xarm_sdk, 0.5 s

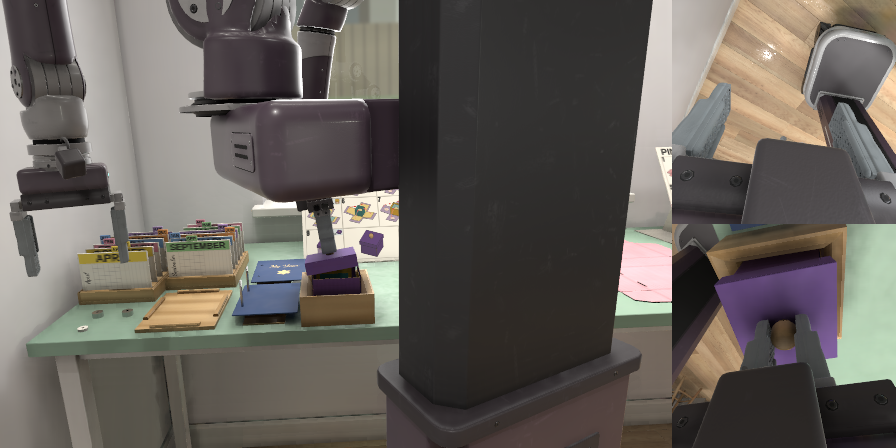R 343 -32 133, -20 -8 -98, 90 -40 -15, 22. L 232 381 206, 0 0 -100, 0 -100 0, 94. Base. Camera -424 314 375, 88 -42 -23, -43 -90 -3
right.set_servo_cartesian([342.6, -32.0, 132.6, -171.3, 8.5, 67.2])
right.set_gripper_position(203)
left.set_servo_cartesian([232.0, 381.3, 206.5, -180.0, 0.1, 0.0])
left.set_gripper_position(850)
base.move(0.0, 0.0, 0.0)

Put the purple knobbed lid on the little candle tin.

right.set_servo_cartesian([331.1, -36.6, 129.1, -172.5, 7.1, 67.0])
right.set_gripper_position(126)
left.set_servo_cartesian([231.8, 381.4, 206.3, -179.9, 0.1, 0.0])
base.move(0.0, 0.2, 0.0)
